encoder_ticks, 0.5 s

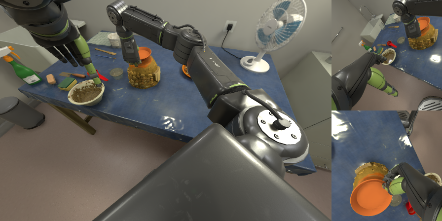R joints 91 25 -78 51 76 -100 -123, 639 -280 989, 55 -39 -74, -64 37 -67, 0, tips 16 40 124, 22 54 125, 5 55 125, -12 47 120, -28 52 109. L joints 120 12 -84 102 84 -96 89, 422 -42 1149, 0 0 -100, -100 0 0, 96, tips 15 12 123, 21 -106 124, 4 -106 125, -13 -107 122, -28 -104 102. Torso joints 390. Camera 81 -45 1348, 45 -34 -82, -60 -80 0
3078,2332,1165,2631,2915,914,648,0,16,40,124,22,54,125,5,55,125,-12,47,120,-28,52,109,3413,2182,1096,3204,3005,954,3062,96,15,12,123,21,-106,124,4,-106,125,-13,-107,122,-28,-104,102,390

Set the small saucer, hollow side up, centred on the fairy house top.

3058,2345,1165,2658,2908,928,662,0,18,73,105,19,34,115,5,43,119,-12,45,119,-27,52,109,3413,2182,1096,3204,3005,954,3062,96,15,12,123,21,-106,124,4,-106,125,-13,-107,122,-28,-104,102,390
